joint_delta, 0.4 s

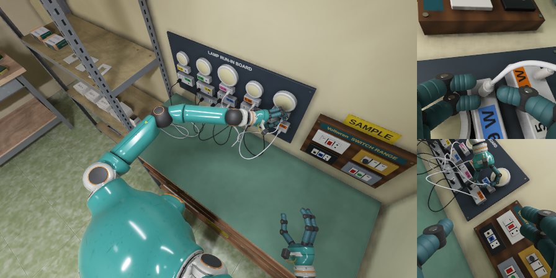R joints 50 130 -87 131 68 65 44, 380 -367 259, 80 60 7, 27 -46 85, 79, tips 0 -48 146, 12 47 147, -12 48 147. L joints 108 31 -74 71 49 -28 42, 715 -148 286, 70 -63 -33, -19 28 -94, 18, tips 0 19 130, 12 -18 131, -12 -13 129. Torso joints 436. Base. Camera 92 -286 1024, 40 39 -83, 61 -79 -7

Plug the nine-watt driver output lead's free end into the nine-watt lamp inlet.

R500500500500500500500501t500500500i500500500m500500500 L498501502504495498503493t500494500i500506500m500501502
